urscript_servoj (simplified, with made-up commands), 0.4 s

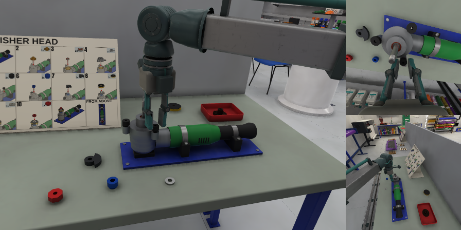R joints 37 92 202 202 0 -92 38, 738 -522 126, 0 0 -100, -97 -25 0, 23. Torso joints 687. Base. Camera 846 -4 403, -25 -86 -44, -97 25 7
servoj([0.6481, 1.6022, 0.202, 0.202, -0.0039, -1.6025, 0.6655])
rq_move(194)
set_torso([0.687])
set_base([0.000, 0.000, 0.0000])

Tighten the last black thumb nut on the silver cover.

servoj([0.6489, 1.6175, 0.202, 0.203, -0.0018, -1.6143, -0.4353])
